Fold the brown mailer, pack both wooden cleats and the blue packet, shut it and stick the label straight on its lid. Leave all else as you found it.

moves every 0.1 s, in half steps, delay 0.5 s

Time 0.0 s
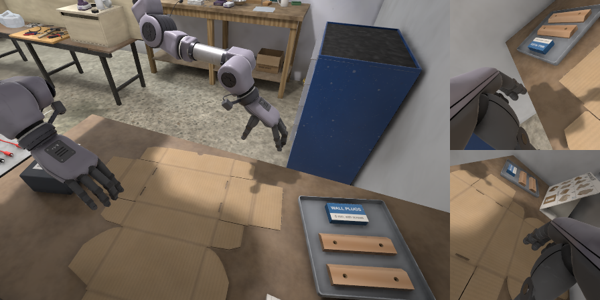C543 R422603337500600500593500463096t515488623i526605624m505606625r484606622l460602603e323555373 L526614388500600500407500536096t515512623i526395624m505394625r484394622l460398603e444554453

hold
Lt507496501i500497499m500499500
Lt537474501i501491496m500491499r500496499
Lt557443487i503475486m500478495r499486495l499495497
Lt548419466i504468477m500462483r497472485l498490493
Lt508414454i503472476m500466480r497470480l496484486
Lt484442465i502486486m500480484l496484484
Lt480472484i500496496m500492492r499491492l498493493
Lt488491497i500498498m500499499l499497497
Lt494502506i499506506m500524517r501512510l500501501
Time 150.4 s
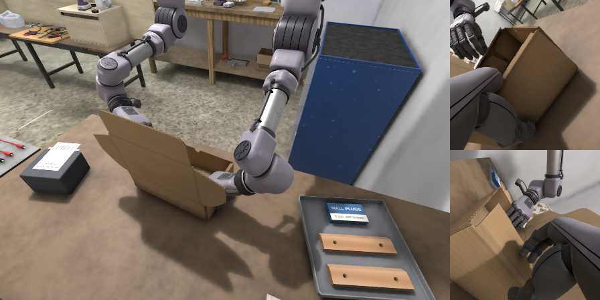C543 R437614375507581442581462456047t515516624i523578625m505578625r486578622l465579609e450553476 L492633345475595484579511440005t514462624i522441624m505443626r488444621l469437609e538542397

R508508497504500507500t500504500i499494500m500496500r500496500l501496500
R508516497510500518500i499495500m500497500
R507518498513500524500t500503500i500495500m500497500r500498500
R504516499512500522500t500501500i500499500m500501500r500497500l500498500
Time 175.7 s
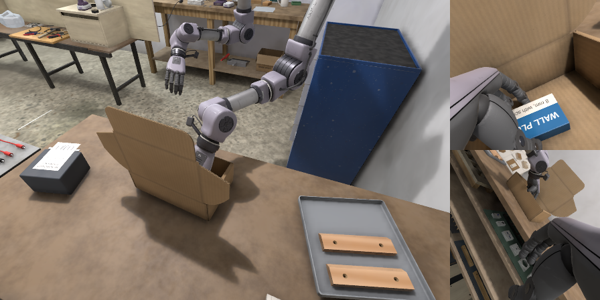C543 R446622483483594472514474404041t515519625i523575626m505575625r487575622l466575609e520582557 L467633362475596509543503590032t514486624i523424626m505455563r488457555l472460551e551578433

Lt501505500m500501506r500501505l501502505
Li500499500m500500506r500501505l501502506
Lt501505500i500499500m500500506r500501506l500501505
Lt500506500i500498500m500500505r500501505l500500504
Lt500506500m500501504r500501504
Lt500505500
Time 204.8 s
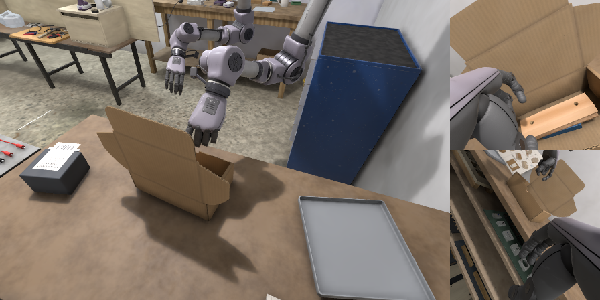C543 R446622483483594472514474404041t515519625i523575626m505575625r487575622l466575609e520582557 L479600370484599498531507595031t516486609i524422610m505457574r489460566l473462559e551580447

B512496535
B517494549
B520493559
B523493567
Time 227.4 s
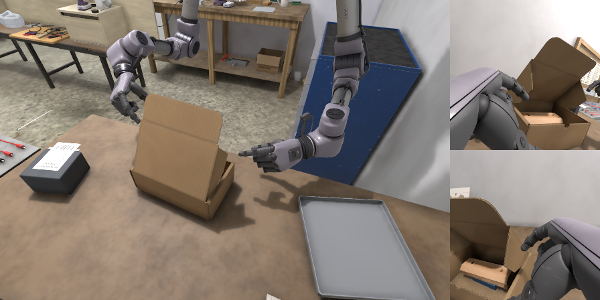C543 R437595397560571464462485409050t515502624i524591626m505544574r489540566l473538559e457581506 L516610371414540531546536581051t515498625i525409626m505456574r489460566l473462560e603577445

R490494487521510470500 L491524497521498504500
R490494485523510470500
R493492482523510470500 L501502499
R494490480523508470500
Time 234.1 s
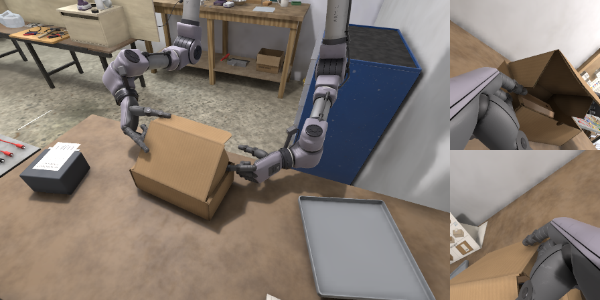C543 R449600380589532468456539419073t517485622i526603625m505544574r489540566l473538559e461580485 L504619374411518542543502590071t515512623i526397625m505456574r489460566l473462560e589581444

R494514489499500499500i500502499
R493514487501500499500i500503499
R494514489t497503501
R496514490501500499500t499503501
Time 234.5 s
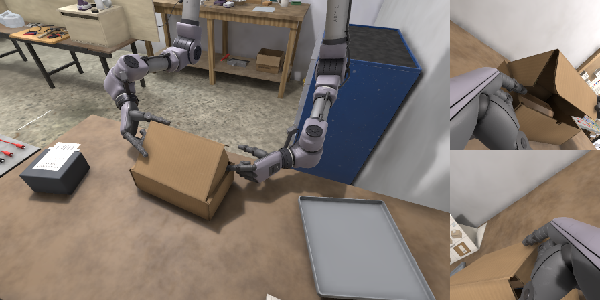C543 R448603378588534467455536418070t514489623i526603625m505544574r489540566l473538559e460580485 L504619374411517542543502590072t515512623i526395625m505456574r489460566l473462560e589581444

R496510493t500504501
Rt501505501
Rt501504501
Rt502502500
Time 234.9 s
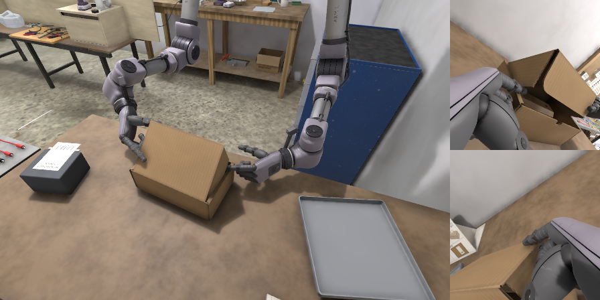C543 R446606376588533467456536418069t511490622i526604625m505544574r489540566l473538559e459579482 L504619374411517542543502590072t515512623i526395625m505456574r489460566l473462560e589581444

Ri500499500
Rt502503501 Li500499500
Rt501502501
Rt501503501
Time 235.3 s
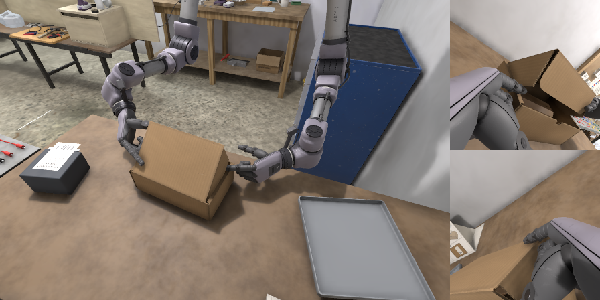C543 R446607375588533467456536418070t512490623i526606624m505544574r489540566l473538559e458578481 L504619374411517542543502590072t515512623i526395624m505456574r489460566l473462560e589581444

Rt501504501
hold
Rt501503501
Rt501503501
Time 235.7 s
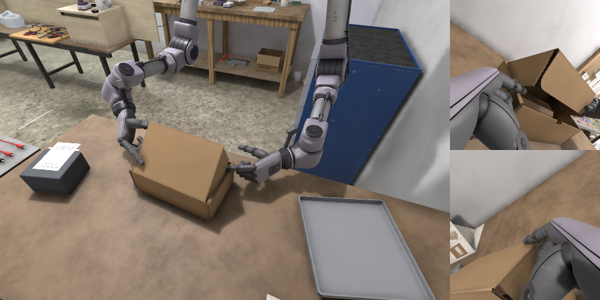C543 R446607375588533467456536418070t514489622i526604625m505544574r489540566l473538559e458578481 L504619374411517542543502590072t515512623i526395624m505456574r489460566l473462560e589581444

Li500501500
hold
Rt501503501
hold
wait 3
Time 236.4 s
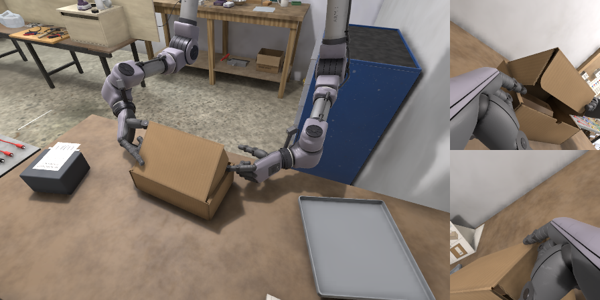C543 R446607375588533467456536418070t515489622i526604625m505544574r489540566l473538559e458578481 L504619374411517542543502590071t515512623i526395624m505456574r489460566l473462560e589581444

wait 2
Ri500501499 Li500501500
Li500502500
Li500503501
Ri500501499 Li500504501
Rt500503500i500501499 Li499505501
Ri500502499 Li499506502
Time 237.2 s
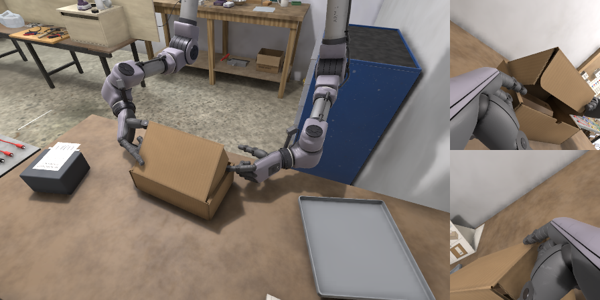C543 R446607375588533467456536418070t516489623i526605625m505544574r489540566l473538559e458578481 L504619374411517542543502590071t515512623i526396624m505456574r489460566l473462560e589581444

Li499506502
Rt499502501 Li499507502
Ri500503498 Li499508502
Li499508502
Rt500505501i501504498
Li499508501
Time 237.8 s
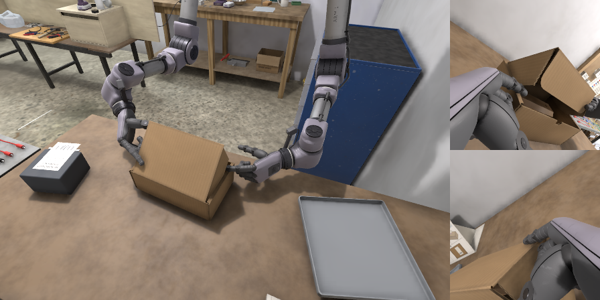C543 R446607375588533467456536418069t516490623i526605625m505544574r489540566l473538559e458578481 L504619374411517542543502590070t515512623i526399625m505456574r489460566l473462560e589581444

Ri501505498
hold
Li499507502
Ri500504498 Li499508502
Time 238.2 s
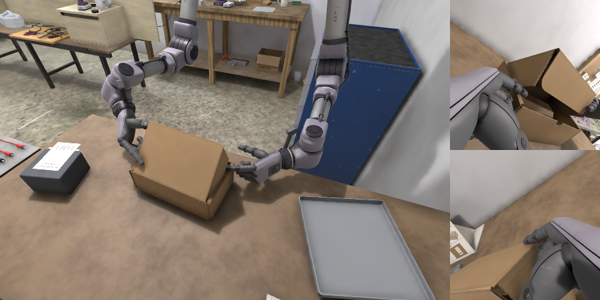C543 R446607375588533467456536418072t515487622i526605625m505544574r489540566l473538559e458578481 L504619373411517542543502590069t515512623i525400626m505456574r489460566l473462560e589581443

Rt499503501i500503498
hold
L504510507
Rt499504501i500503498
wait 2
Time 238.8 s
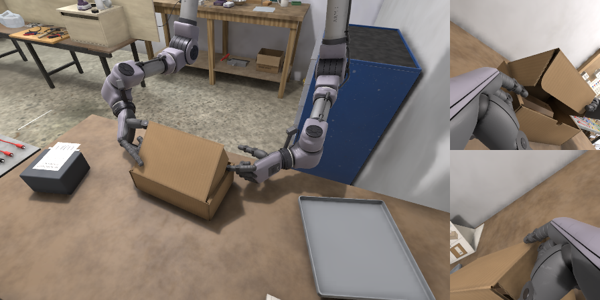C543 R446607375588533467456536418071t516490623i526607624m505544574r489540566l473538559e458578481 L504619373411517542543502590069t515512623i525401626m505456574r489460566l473462560e589581443

hold
hold
hold
hold
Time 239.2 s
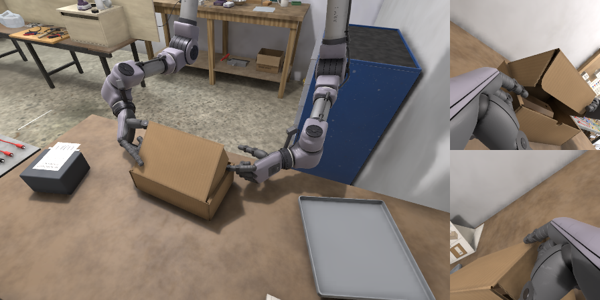C543 R446607375588533467456536418072t515489622i526607624m505544574r489540566l473538559e458578481 L504619373411517542543502590068t515512623i525402626m505456574r489460566l473462560e589581443

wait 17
Rt500503500
hold
Rt500503501
hold
hold
hold
hold
Rt500504501
hold
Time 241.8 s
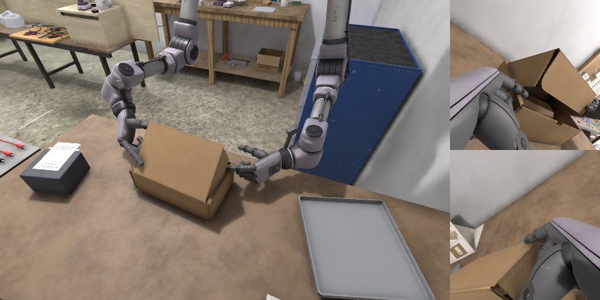C543 R446607375588533467456536418071t515489622i526607624m505544574r489540566l473538559e458578481 L504619373411517542543502590068t515512623i525402626m505456574r489460566l473462560e589581443

hold
hold
hold
L506506506
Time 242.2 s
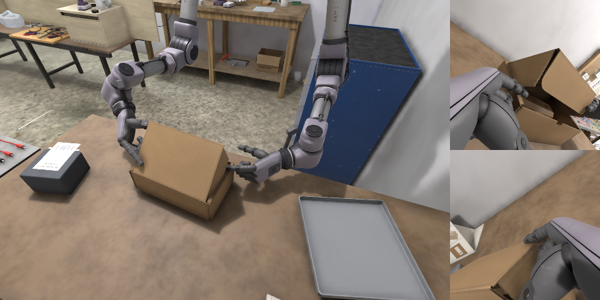C543 R446607375588533467456536418072t515489622i526607624m505544574r489540566l473538559e458578481 L504619373411517542543502590068t515512623i525402626m505456574r489460566l473462560e589581443

L507502507
R503502500 L509498505504498499500
L511494503
L521494495i500502500
Ri500502499 L532494487
L538492481i500498500
R501504499500500500500 L535488481500500497500i500495499
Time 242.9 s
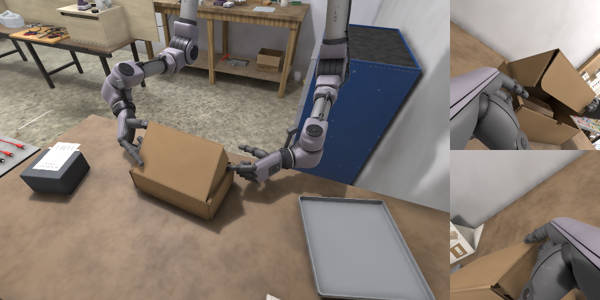C543 R446607375588533467456536418071t516489623i526607624m505544574r489540566l473538559e458578481 L504618374411517542543502590067t515512623i525404627m505456574r489460566l473462560e589581444

R500508500493500504500i500501499 L518468481494500486500i501489498
R501512501486500509500i500501499 L502446480488500472500i501489498
R503516503480498512500 L493432479484500465500
R503516506479498513500t498503501 L491430478482500466500i500498499
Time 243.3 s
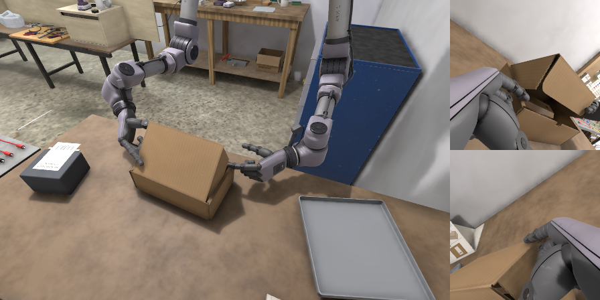C543 R446607375588533467456536418071t516490623i526608624m505544574r489540566l473538559e458578481 L508617373411517542542500591065t515512623i524409627m505456574r489460566l473462560e593580444

R504520507476500516500t498503500 L490434479482500466500
R506520508475500515500 L486446486484500468500
R503516508483500509500 L462474513490500479500
R501508504t498502501 L441502538496500490500
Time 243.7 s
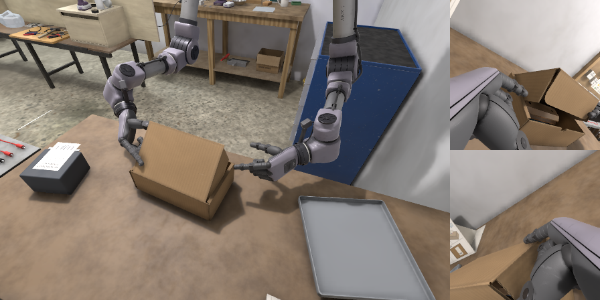C543 R446608375587534466455530416071t516490623i526607624m505544574r489540566l473538559e458579482 L513611369413528541543500590071t515512623i526397625m505456574r489460566l473462560e598579443

L450522543
L472528534
Rt500504501 L495534523i500496499
L503534520
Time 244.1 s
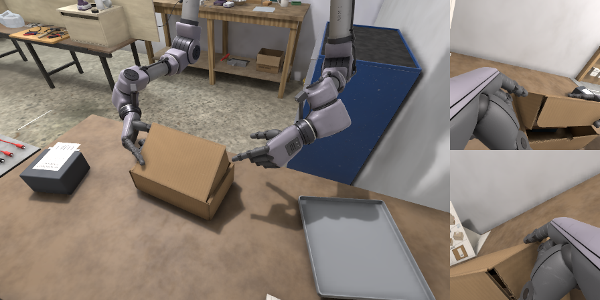C543 R446611376584538460454510412070t516490622i526607624m505544574r489540566l473538559e459580486 L511599364423553536543500590069t515512623i525400626m505456574r489460566l473462560e592580444

Rt502503501 L504524513
L503512506501500499500
Rt503502500
hold
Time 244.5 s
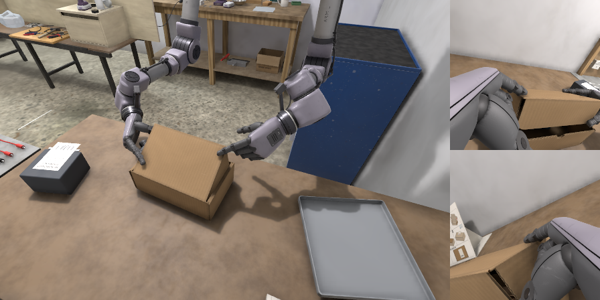C543 R446612377583538459454506412072t513489622i526607624m505544574r489540566l473538559e460580487 L502601371425557534542501591071t515512623i526397625m505456574r489460566l473462560e578583453

L501504501i500502501
Rt502502501i500503498
Li500503501
hold
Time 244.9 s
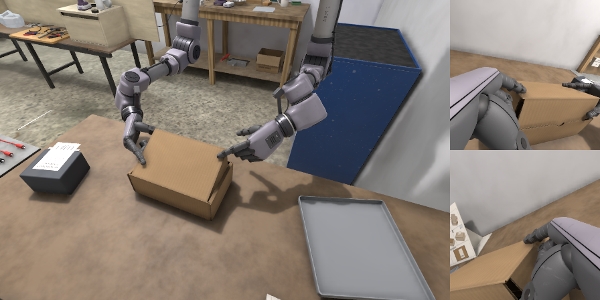C543 R447612377583538459453506412071t513490623i526606624m505544574r489540566l473538559e459580487 L502605374425557534542501591072t515512623i526393624m505456574r489460566l473462560e579583455

hold
Li500504501
Rt501502500
Ri500504498
hold
Li499504502
hold
Li499505502
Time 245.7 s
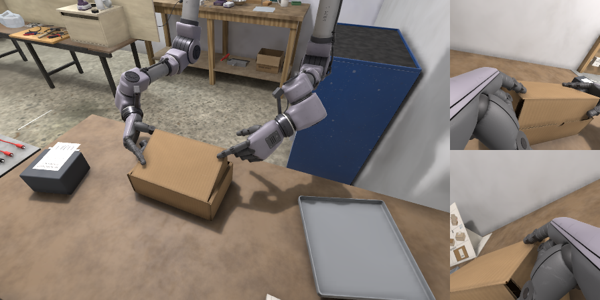C543 R447612377583538459453507412070t516490623i526606624m505544574r489540566l473538559e459580487 L502605374425557534542501591072t515512623i526394624m505456574r489460566l473462560e579583455

Rt500501501
hold
Li499505501
hold
hold
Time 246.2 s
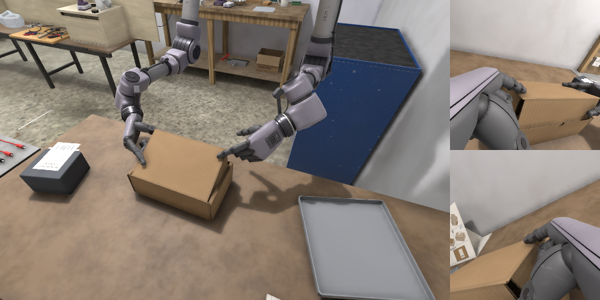C543 R447612377583538459453507412070t516491623i526607624m505544574r489540566l473538559e459580487 L502605373425557534542501591072t515512623i526394624m505456574r489460566l473462560e578583455

Rt500502500
hold
hold
hold
Li499505501
